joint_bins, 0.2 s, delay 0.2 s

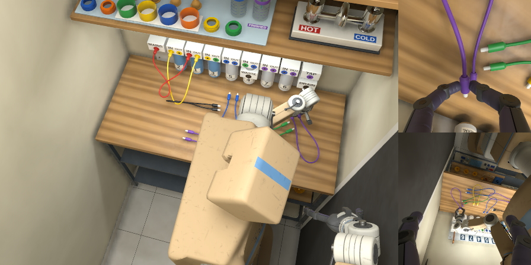R joints 119 11 -81 100 -66 33 5, 296 37 536, -10 47 -87, -98 -21 0, 126, tips 0 -74 146, 0 74 147. L joints -2 12 46 83 -2 -83 -13, 213 604 68, -2 20 -98, -87 -48 -8, 9, tips 0 14 145, 0 -12 146. Torso joints 753. Base. Camera 40 -287 1622, -15 41 -90, 97 23 -6

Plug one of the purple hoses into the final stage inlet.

128 128 128 128 128 128 128 255 128 128 128 128 128 128 130 110 123 147 120 129 123 0 128 128 128 128 128 128 128 128 128 128
